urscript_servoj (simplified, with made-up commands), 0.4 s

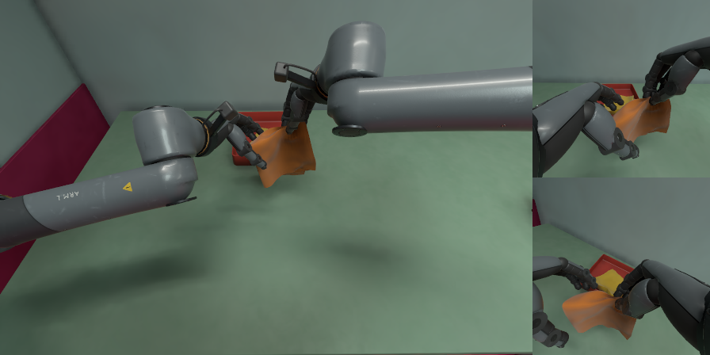R joints 96 72 -89 128 64 -57 93, 561 -50 212, -1 26 -97, 100 1 0, 0, tips 15 41 122, 24 55 125, 6 57 125, -13 50 121. L joints 43 64 -51 136 33 -57 110, 528 18 182, 10 -66 -74, -99 -15 0, 80, tips 17 2 123, 28 -95 125, 6 -95 125, -17 -95 121. Torso joints 585. Base. Head 0 49. Camera 129 0 537, 66 0 -75, 0 -100 0
right: servoj([1.6774, 1.2524, -1.5492, 2.2256, 1.1198, -0.9880, 1.6195])
right: rq_move(255)
right: set_thumb([0.015, 0.041, 0.122])
right: set_index([0.024, 0.055, 0.125])
right: set_middle([0.006, 0.057, 0.125])
right: set_ring([-0.013, 0.050, 0.121])
left: servoj([0.7566, 1.1152, -0.8944, 2.3715, 0.5815, -1.0019, 1.9114])
left: rq_move(43)
left: set_thumb([0.017, 0.002, 0.123])
left: set_index([0.028, -0.095, 0.125])
left: set_middle([0.006, -0.095, 0.125])
left: set_ring([-0.017, -0.095, 0.121])
set_torso([0.585])
set_base([0.000, 0.000, 0.0000])
set_head([-0.0010, 0.8491])

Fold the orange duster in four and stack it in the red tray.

right: set_thumb([0.019, 0.056, 0.116])
right: set_index([0.023, 0.045, 0.120])
right: set_middle([0.006, 0.051, 0.123])
left: servoj([0.7637, 1.1068, -0.8969, 2.3659, 0.5826, -1.0068, 1.9112])
left: rq_move(89)
left: set_thumb([0.017, -0.009, 0.123])
left: set_index([0.027, -0.086, 0.125])
left: set_middle([0.006, -0.086, 0.125])
left: set_ring([-0.016, -0.085, 0.121])
set_base([0.000, 0.000, -0.0004])
